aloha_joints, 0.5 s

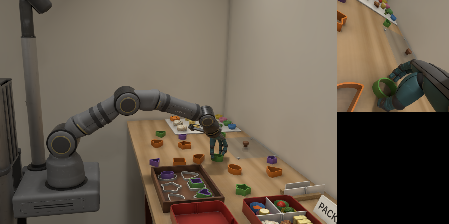R joints 5 51 12 60 18 40 -48, 662 89 26, 0 0 -100, 80 60 0, 48, tips 13 9 104, 18 69 105, 4 70 105. Torso joints 478. Base. Camera 198 -1232 547, 18 95 -24, 98 -19 1
[0.091, 0.887, 0.216, 1.051, 0.320, 0.706, -0.830, 0.60, 0.013, 0.009, 0.104, 0.018, 0.069, 0.105, 0.004, 0.070, 0.105, 0.478, 0.000, 0.000, 0.000]

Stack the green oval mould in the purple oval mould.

[0.091, 0.889, 0.216, 1.052, 0.320, 0.702, -0.831, 0.46, 0.013, 0.015, 0.105, 0.018, 0.063, 0.105, 0.004, 0.064, 0.105, 0.478, 0.000, 0.000, 0.000]
